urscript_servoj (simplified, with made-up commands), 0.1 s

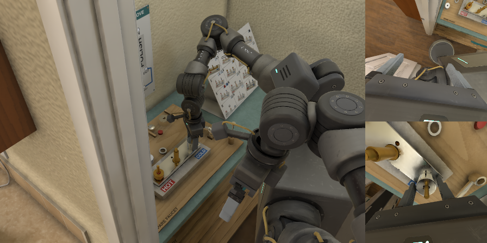R joints 101 46 -120 131 -69 -8 142, 391 -301 86, 0 -1 -100, 49 -87 0, 53. L joints 14 143 67 131 -70 78 160, 196 244 553, 21 2 -98, -36 -93 -10, 110. Torso joints 754. Base. Camera 217 658 1129, 16 -70 -69, -98 -21 0
right: servoj([1.7638, 0.7975, -2.0857, 2.2810, -1.2011, -0.1358, 2.4866])
right: rq_move(132)
left: servoj([0.2465, 2.5010, 1.1775, 2.2798, -1.2270, 1.3549, 2.7991])
left: rq_move(0)
set_torso([0.754])
set_base([0.000, 0.000, 0.0000])

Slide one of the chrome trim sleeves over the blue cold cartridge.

right: servoj([1.7626, 0.7962, -2.0863, 2.2809, -1.2014, -0.1382, 2.4880])
right: rq_move(121)
set_base([0.000, 0.000, 0.0003])
